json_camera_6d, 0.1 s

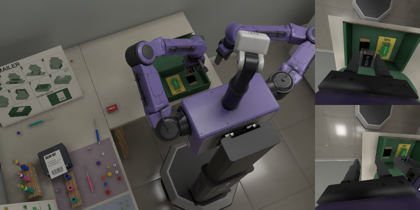R 317 -226 1595, -13 45 88, -80 48 -36, 45. L 172 -175 1617, -1 41 91, -95 28 -14, 42. Base. Camera 2321, 0 -40 -91
{"right": {"position": [0.317, -0.226, 1.595], "rotation": [0.587, 0.753, -0.298, -0.799, 0.479, -0.365], "gripper": 0.045}, "left": {"position": [0.172, -0.175, 1.617], "rotation": [0.318, 0.865, -0.389, -0.948, 0.284, -0.143], "gripper": 0.042}, "base": [0.000, 0.000, 0.000]}

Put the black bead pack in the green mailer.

{"right": {"position": [0.317, -0.226, 1.595], "rotation": [0.587, 0.753, -0.297, -0.799, 0.478, -0.365], "gripper": 0.045}, "left": {"position": [0.183, -0.177, 1.619], "rotation": [0.362, 0.851, -0.382, -0.932, 0.329, -0.151], "gripper": 0.032}, "base": [0.000, 0.000, 0.000]}
